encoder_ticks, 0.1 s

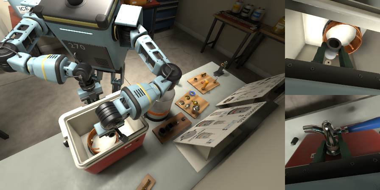R joints 105 -5 -99 98 72 -76 -119, 366 137 913, 16 15 -98, -71 71 -1, 31. L joints 92 49 -74 92 90 -93 -93, 497 271 930, -15 -15 -98, 71 -71 0, 33. Torso joints 456. Base. Camera 759 441 1542, -64 -9 -76, -20 98 6
3248,1997,920,3167,2871,1181,692,31,3098,2602,1204,3095,3077,986,989,33,456,0,0,2048

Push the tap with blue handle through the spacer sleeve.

3248,1988,925,3145,2875,1183,679,0,3095,2601,1203,3094,3076,989,988,0,457,0,0,2048
